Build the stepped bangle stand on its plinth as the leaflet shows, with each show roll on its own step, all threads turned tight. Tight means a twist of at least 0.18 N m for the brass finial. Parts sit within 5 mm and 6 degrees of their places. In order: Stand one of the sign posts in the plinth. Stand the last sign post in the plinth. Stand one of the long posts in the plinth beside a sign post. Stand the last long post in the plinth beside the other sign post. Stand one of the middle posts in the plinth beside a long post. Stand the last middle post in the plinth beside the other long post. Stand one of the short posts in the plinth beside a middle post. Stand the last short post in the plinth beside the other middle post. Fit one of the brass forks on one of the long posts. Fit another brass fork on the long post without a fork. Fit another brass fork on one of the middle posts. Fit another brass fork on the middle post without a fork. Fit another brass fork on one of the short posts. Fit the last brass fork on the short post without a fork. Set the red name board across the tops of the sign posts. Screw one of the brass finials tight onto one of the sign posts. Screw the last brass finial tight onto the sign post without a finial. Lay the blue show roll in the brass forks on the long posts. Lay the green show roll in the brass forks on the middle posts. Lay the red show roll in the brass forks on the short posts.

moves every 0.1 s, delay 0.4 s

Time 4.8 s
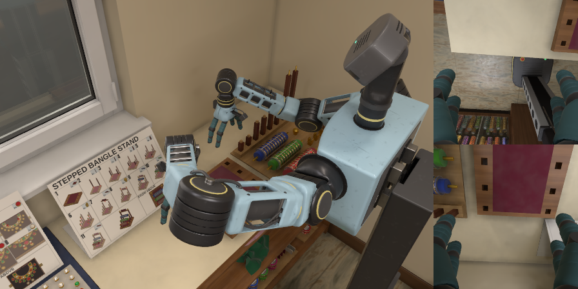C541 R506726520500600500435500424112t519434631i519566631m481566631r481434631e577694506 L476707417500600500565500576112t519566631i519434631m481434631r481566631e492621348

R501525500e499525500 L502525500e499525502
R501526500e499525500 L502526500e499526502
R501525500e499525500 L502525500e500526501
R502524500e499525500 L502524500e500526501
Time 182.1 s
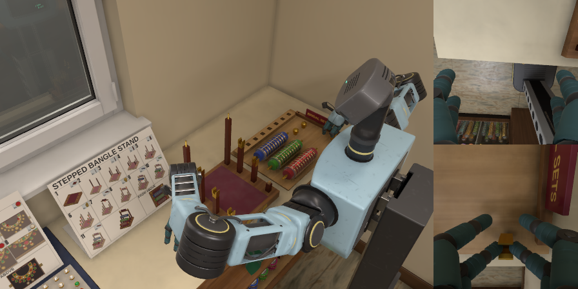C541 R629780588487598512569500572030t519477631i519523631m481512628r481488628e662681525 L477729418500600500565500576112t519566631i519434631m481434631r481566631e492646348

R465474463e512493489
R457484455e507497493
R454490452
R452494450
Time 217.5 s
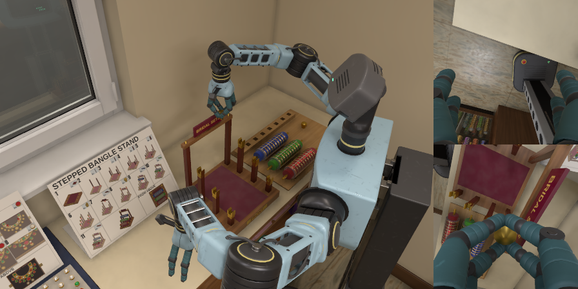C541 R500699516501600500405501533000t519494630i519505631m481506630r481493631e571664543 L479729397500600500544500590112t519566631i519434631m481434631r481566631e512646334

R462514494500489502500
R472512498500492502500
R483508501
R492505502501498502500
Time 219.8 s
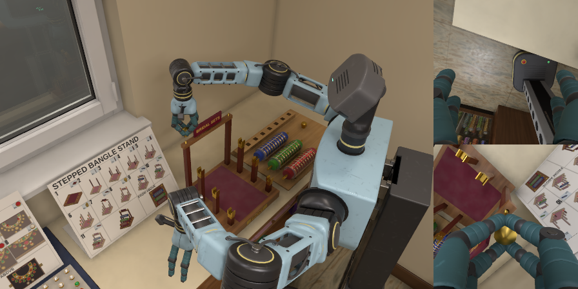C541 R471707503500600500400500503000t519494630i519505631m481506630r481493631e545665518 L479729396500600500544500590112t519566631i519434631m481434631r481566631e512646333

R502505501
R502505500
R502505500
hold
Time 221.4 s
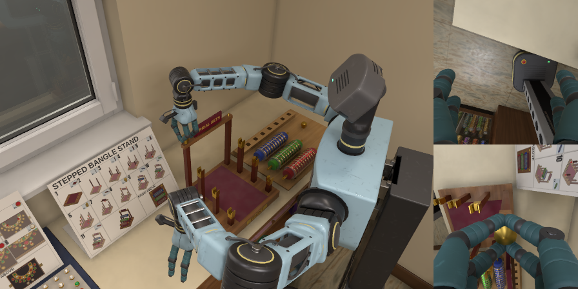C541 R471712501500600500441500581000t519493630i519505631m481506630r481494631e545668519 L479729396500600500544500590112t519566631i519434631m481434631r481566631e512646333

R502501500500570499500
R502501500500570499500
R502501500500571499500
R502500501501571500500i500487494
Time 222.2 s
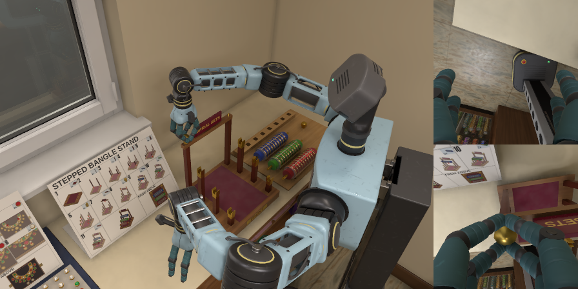C541 R471712501500600499585500553000t519493630i519505631m481506630r481494631e545667519 L479729396500600500544500590112t519566631i519434631m481434631r481566631e512646333

R501501500500571500500
R501501501500571500500
R501501501500571499500
R502501501500570499500
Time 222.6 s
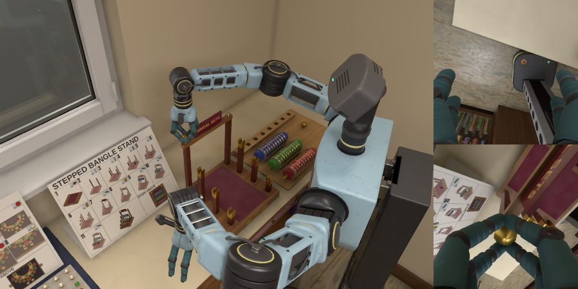C541 R471712501500600500597500474000t519493630i519505631m481506630r481494631e545666519 L479729396500600500544500590112t519566631i519434631m481434631r481566631e512646333

R502501501500570500500
R502501501500570500500
R502501501500571500500
R502501501500571500500
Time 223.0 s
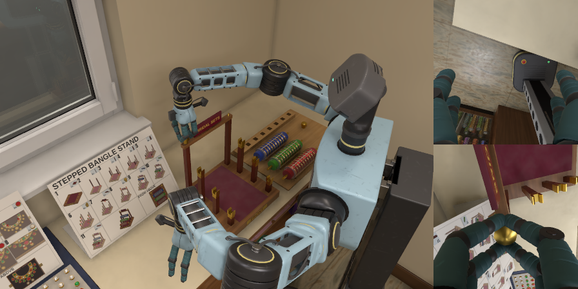C541 R471712501500600500547500412000t519493630i519505631m481506630r481494631e545665519 L479729396500600500544500590112t519566631i519434631m481434631r481566631e512646334

R502501501500571500500
R502501501500567500500
R502501501500548500500
hold
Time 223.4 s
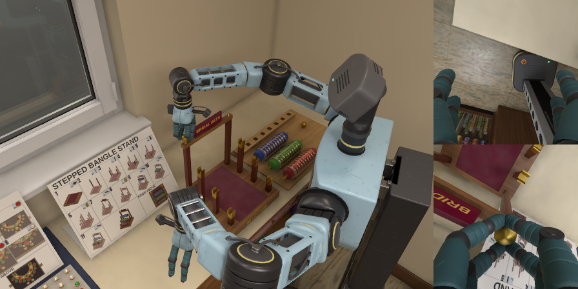C541 R471712501500600500467500406000t519493630i519505631m481506630r481494631e546664518 L479729396500600500544500590112t519566631i519434631m481434631r481566631e512646334

hold
hold
hold
hold
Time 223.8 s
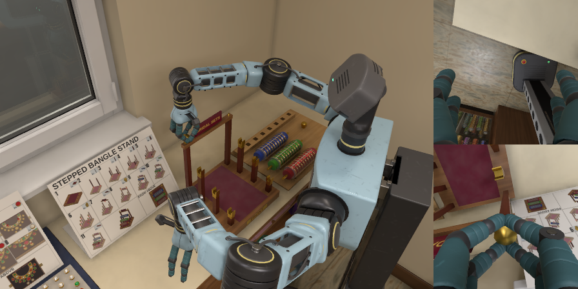C541 R471712501500600500415500448000t519493630i519505631m481506630r481494631e546663518 L479729396500600500544500590112t519566631i519434631m481434631r481566631e512646334

Rt499506497i500489494m500491495r500510495
Rt499500499i500497498m500498498r500503498
Rt499494501i500507500m500506501r500494500
Rt500492501i500510501m500508501r500491501
Rt500493501i500511501m500509502r500491501
Ri500510501m500508501r500493501
Rt500499500i500509500m500506501r500497500
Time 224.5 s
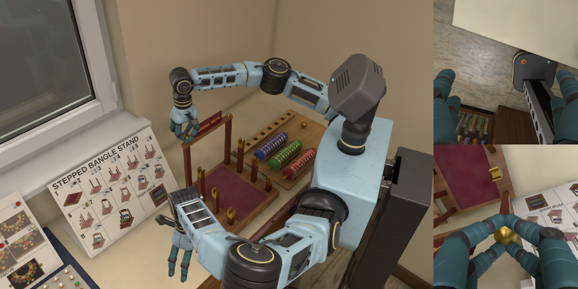C541 R471712501500600500412500452000t519493630i519505631m481507630r481493630e546663518 L479729396500600500544500590112t519566631i519434631m481434631r481566631e512646334

Ri500504500m500503500
R502494500i500499500m500499500r500501500
R502485500i500497500
R502481500500489500500m500498500
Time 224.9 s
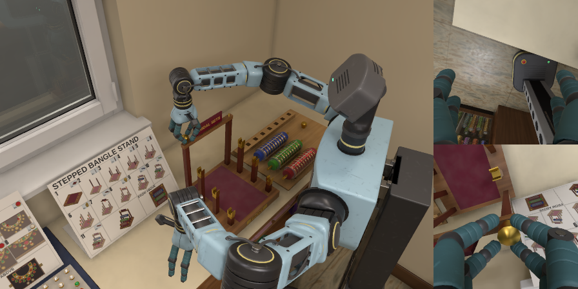C541 R471712501501600500412500452013t519485631i519514631m481515631r481485631e546663518 L479729396500600500544500590112t519566631i519434631m481434631r481566631e512646333

R502486500500468500500
R502493500500449500500
R502498500499439500500
R502500501499435500500
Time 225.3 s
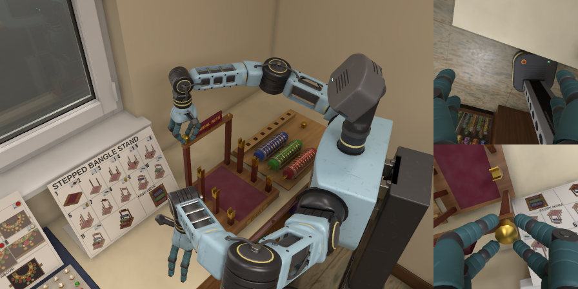C541 R471711501501600500413501451016t519485631i519517631m481516631r481485631e546663518 L479729396500600500544500590112t519566631i519434631m481434631r481566631e512646333

R502500501499434500500
R502499501500434501500
R502499500500434501500
R502499500500434501500
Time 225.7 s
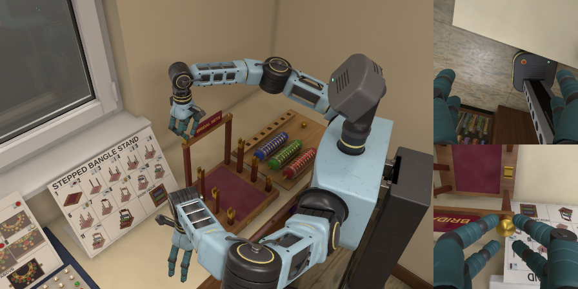C541 R471707501501600500444500417015t519485631i519515631m481515631r481485631e545662517 L479729396500600500544500590112t519566631i519434631m481434631r481566631e512646333

R502500500500434500500
R502500501500434500500
R502500501500434500500
R502500500500434501500
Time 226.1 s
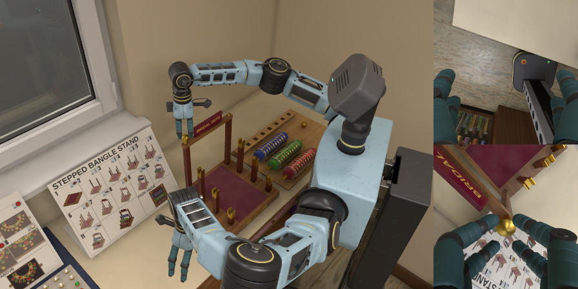C541 R471707501500600500518500402015t519485631i519515631m481515631r481485631e545663518 L479729396500600500544500590112t519566631i519434631m481434631r481566631e512646333

R502499500500434501500
R502499500500433501500
R502499501500433500500
R502500501500434500500
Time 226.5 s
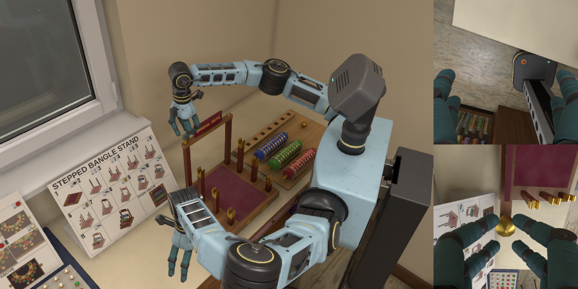C541 R471708501501600500581499442015t519485631i519515631m481515631r481485631e545664518 L479729396500600500544500590112t519566631i519434631m481434631r481566631e512646333

R502500501500434500500
R502500500500434500500
R502499500499434500500
R502499500499434500500
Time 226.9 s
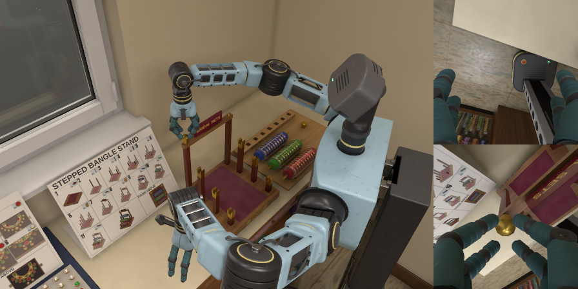C541 R471707501500600500599500515015t519485631i519515631m481515631r481485631e545664518 L479729396500600500544500590112t519566631i519434631m481434631r481566631e512646333

R502500501499434500500
R502500501500434501500
R502500501500434501500
R502499501500434501500
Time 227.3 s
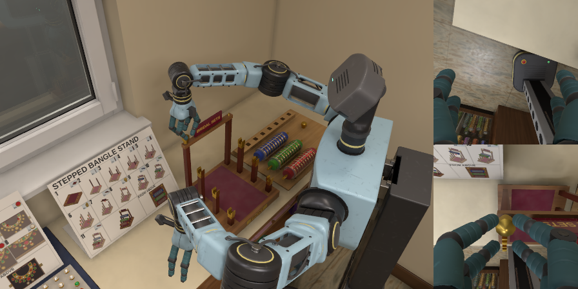C541 R471708501501600500560500580015t519485631i519515631m481515631r481485631e545665517 L479729396500600500544500590112t519566631i519434631m481434631r481566631e512646333

R502499500499434500500
R502499500499434500500
R502500500500433500500
R502505501500445500500
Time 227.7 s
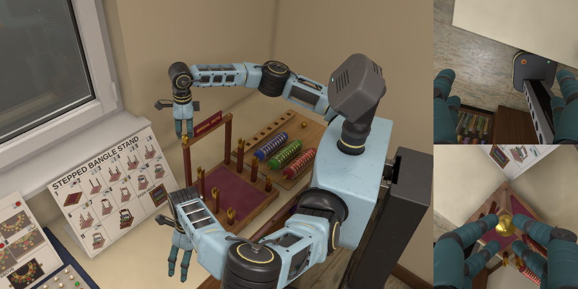C541 R471708501500600500488500599015t519485631i519515631m481515631r481485631e545665518 L479729396500600500544500590112t519566631i519434631m481434631r481566631e512646333

R502514501500466500500
R502517501500485500500
R502513501
hold
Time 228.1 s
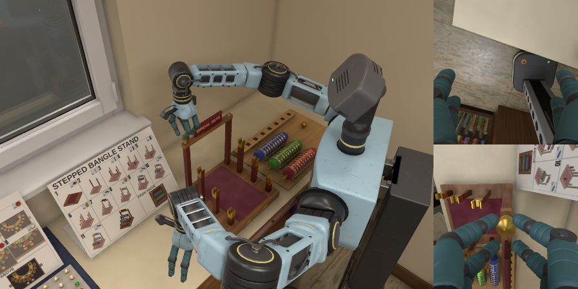C541 R471708501500600500422500562015t519485631i519515631m481515631r481485631e545666518 L479729396500600500544500590112t519566631i519434631m481434631r481566631e512646333

hold
hold
hold
Rt500505500i500496500m500495500r500505500
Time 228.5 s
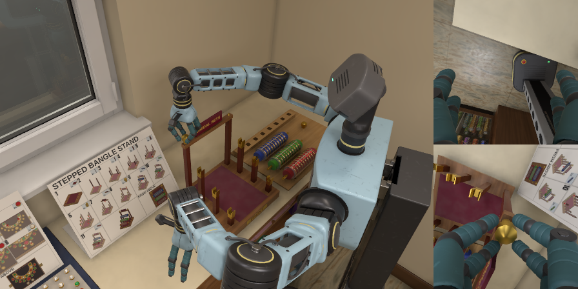C541 R471712501500600500407500536015t519485631i519515631m481515631r481485631e545668519 L479729396500600500544500590112t519566631i519434631m481434631r481566631e512646333

hold
Rt500505500i500495500m500495500r500505500
Rt500505500i500495500m500495500r500505500
Rt500505500i500495500m500495500r500505500
Rt500501500i500495500m500499500r500506500
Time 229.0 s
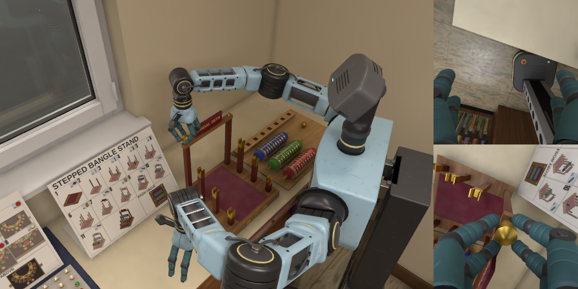C541 R471712501500600500407500536011t519487631i519514631m481513631r481487631e545668519 L479729396500600500544500590112t519566631i519434631m481434631r481566631e512646333

Ri500495500
Rt500504498i500497498m500495498r500504498
Rt500508497i500492496m500489496r500508496
Rt500510496i500488494m500485493r500512493
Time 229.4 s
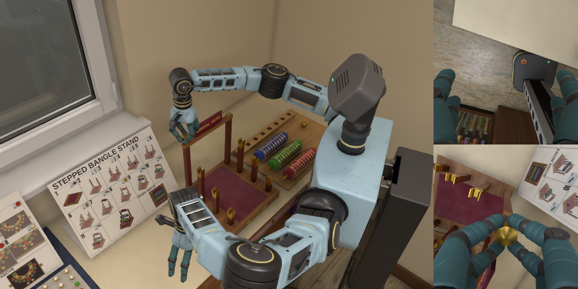C541 R471712501500600500407500536002t519492632i519510631m481510632r481491632e545668519 L479729396500600500544500590112t519566631i519434631m481434631r481566631e512646333

R502499500500511500500t500509496i500487494m500485493r500513493
R502499500500532500500
R502499500500551500500
R502499500500561500500
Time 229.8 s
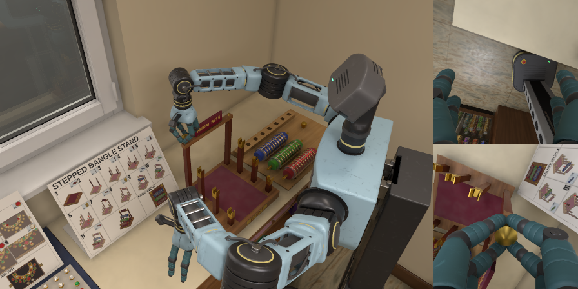C541 R471713501500600500407500536000t519494631i519508631m481508631r481493631e545668519 L479729396500600500544500590112t519566631i519434631m481434631r481566631e512646333

R502499501500565500500t499507497
R502499501500566500500
R502498501500566500500
R502498501501566500500
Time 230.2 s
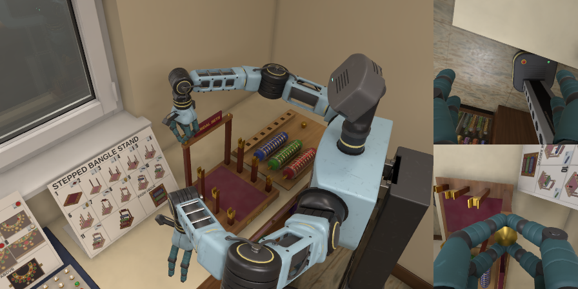C541 R471713501501600500427501568000t519495630i519507631m481506631r481494631e545668519 L479729396500600500544500590112t519566631i519434631m481434631r481566631e512646333

R502498500501566500500
R503498500501567500500
R503498500500567501500e500494500
R503498500500567501500
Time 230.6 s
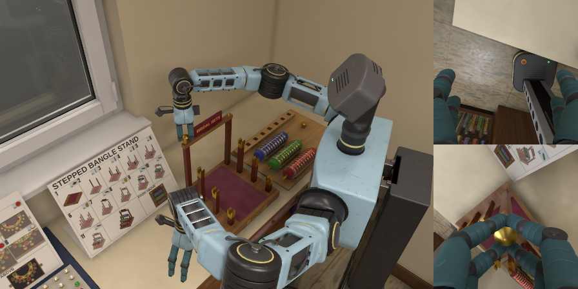C541 R471713501501600499494501600000t519495630i519507631m481506631r481494631e545668519 L479729396500600500544500590112t519566631i519434631m481434631r481566631e512646333

R502499500500566500500
R502499500500566500500
R502499500500566500500
R502499501500566500500
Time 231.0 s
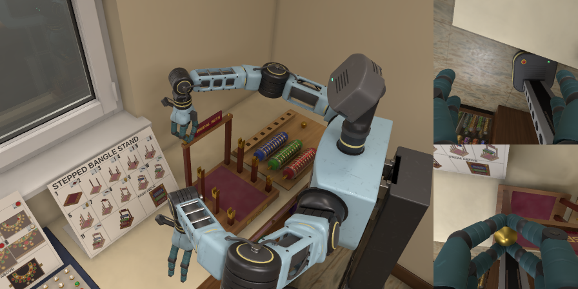C541 R471713501500600500566500575000t519495630i519507631m481506631r481494631e545667519 L478729396500600500544500590112t519566631i519434631m481434631r481566631e512646333

R502499501500566500500
R502498501500566499500
R502498500500567499500
R503498500500567500500
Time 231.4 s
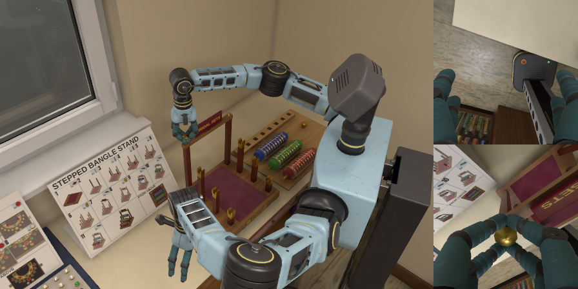C541 R471713501500600500600500508000t519495630i519507631m481506631r481494631e545666519 L479729396500600500544500590112t519566631i519434631m481434631r481566631e512646333

R503499500500566500500
R503499501500566500500
R502499501500566500500
R502498500500566500500
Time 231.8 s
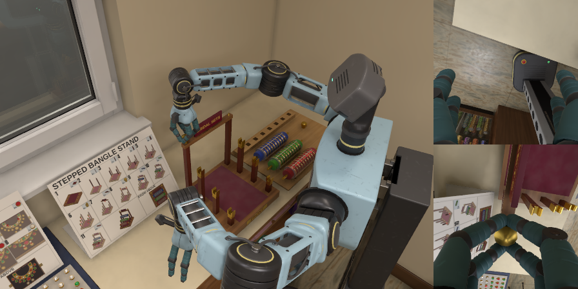C541 R471713501501600500577499436000t519495630i519507631m481506631r481494631e545666519 L478729396500600500544500590112t519566631i519434631m481434631r481566631e512646333

R502498500500566500500
R502498500500567500500
R502498500500567500500
R502498501500567500500
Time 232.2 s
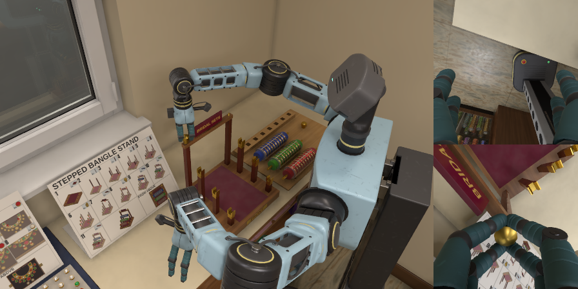C541 R471713501500600500511500401000t519495630i519507631m481506631r481494631e546665519 L479729396500600500544500590112t519566631i519434631m481434631r481566631e512646333

R502498501500555500500
R503499501500534500500
hold
hold
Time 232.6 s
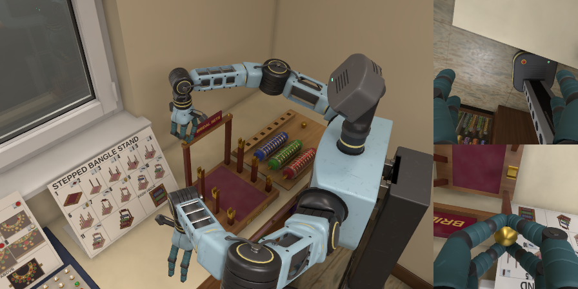C541 R471713501500600500438500422000t519495630i519507631m481506631r481494631e546664519 L478729396500600500544500590112t519566631i519434631m481434631r481566631e512646333

R502499500
hold
Rm500488494
Rt499503498i500493496m500493496r500507496
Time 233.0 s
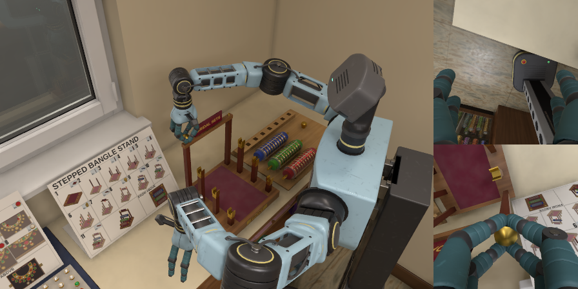C541 R471712501500600500413500451000t519495630i519507631m481506631r481494631e546664518 L479729396500600500544500590112t519566631i519434631m481434631r481566631e512646333

Rt499496500i500501499m500502499r500498499
Rt499491500i500507500m500508500r500492500
Rt499490501i500508501m500509501r500491501
Rt499491501i500508501m500508501r500491501
Rt499494501i500504501m500504501
Ri500501500m500501500r500496500
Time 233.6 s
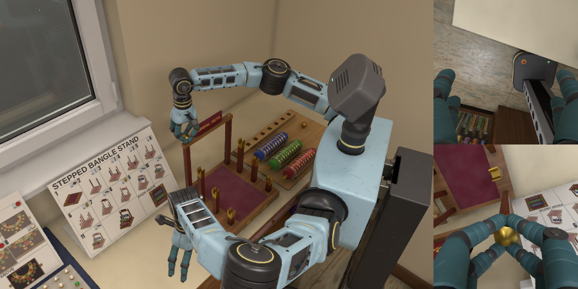C541 R471713501501600500413500451000t519493630i519508630m481507630r481493630e546664518 L479729396500600500544500590112t519566631i519434631m481434631r481566631e512646333

R502497501
R502489501t500500499i500498499m500498499r500501499
R502481501500497500500t500505499i500493498m500493498r500508498
R503483501500479500500t500509497i500489496m500489496r500514496
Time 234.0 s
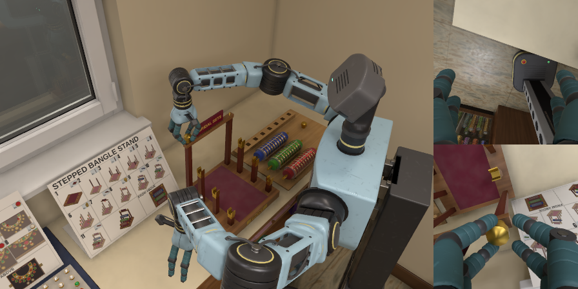C541 R471712501500600500413500451017t519483631i519516631m481515631r481483631e546664518 L479729396500600500544500590112t519566631i519434631m481434631r481566631e512646333

R503490500500458500500t500509497i500488495m500488495r500514495
R502496500500442500500t500498501i500505502m500505502r500497501
R501499500500436500500t500495502i500509503
R502500501500435500500m500508503
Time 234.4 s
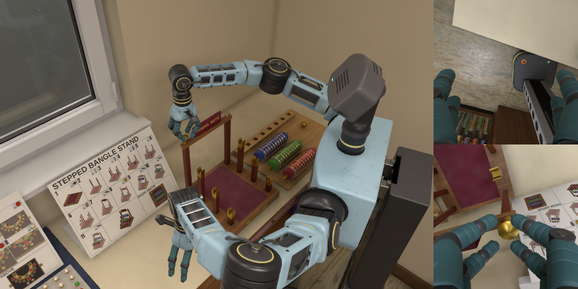C541 R471709501500600500414500449011t519485630i519512630m481512630r481486630e546663518 L479729396500600500544500590112t519566631i519434631m481434631r481566631e512646333

R502500501500434500500
R502499501500434500500
R502499500499434500500
R502500500499434500500
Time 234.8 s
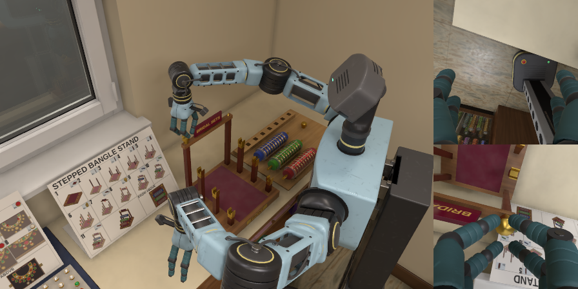C541 R471707501501600500461500408010t519486631i519512630m481512631r481488630e545662517 L479729396500600500544500590112t519566631i519434631m481434631r481566631e512646333

R502500500500434501500
R502500500500434501500
R502499501500434501500
R502499501500434500500
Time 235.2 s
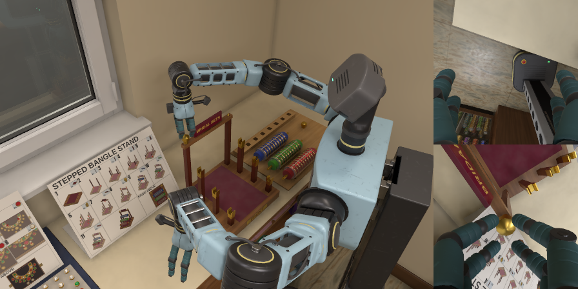C541 R471707501501600500536499407014t519485631i519515631m481515631r481486631e545663517 L479729396500600500544500590112t519566631i519434631m481434631r481566631e512646333

R502499501500433500500
R502500500500433500500
R502500500500434500500
R502499500499434500500
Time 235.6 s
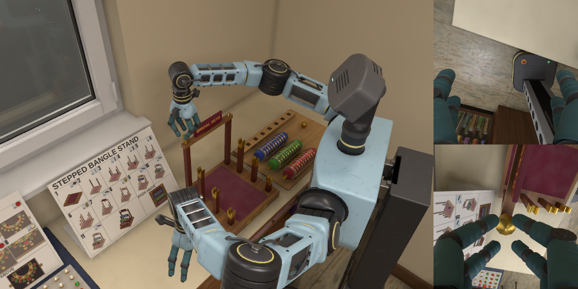C541 R471707501500600500591500458014t519485631i519515631m481515631r481486631e545664518 L479729396500600500544500590112t519566631i519434631m481434631r481566631e512646333

R502499500499434500500
R502499501499434501500
R502500501500434501500
R502500501500434501500
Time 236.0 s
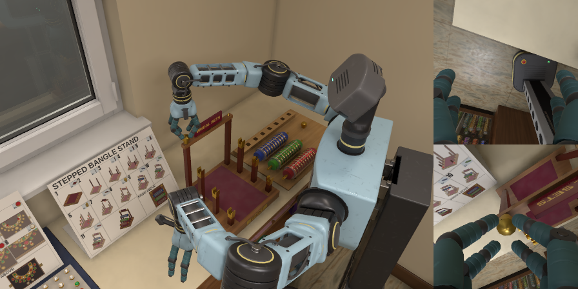C541 R471707501501600500594499534014t519485631i519515631m481515631r481486631e545665517 L479729396500600500544500590112t519566631i519434631m481434631r481566631e512646333

R502500501500434500500
R502499500500434500500
R502499500499434500500
R502499500499434500500
